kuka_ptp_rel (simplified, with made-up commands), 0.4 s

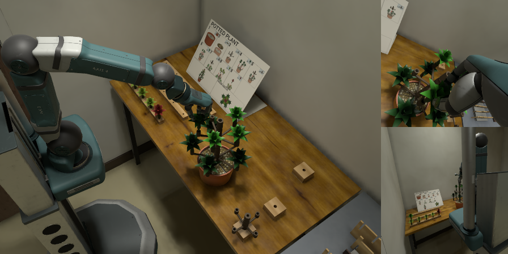R joints 21 -7 121 29 1, 483 -145 1104, 0 1 -100, 93 -37 0, 12, tips 14 28 124, 15 65 125, 6 46 62. Torso joints 598. Base. Camera 104 -806 1976, 29 56 -77, 88 -47 0

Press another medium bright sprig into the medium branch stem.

PTP_REL {A1 -0.02, A2 0.69, A3 1.16, A4 -1.85, A5 0.02}
GRIP(0.0)
SET_thumb({thumb_x 1.5, thumb_y 0.5, thumb_z 0.2})
SET_middle({middle_x 0.0, middle_y -1.0, middle_z 0.8})
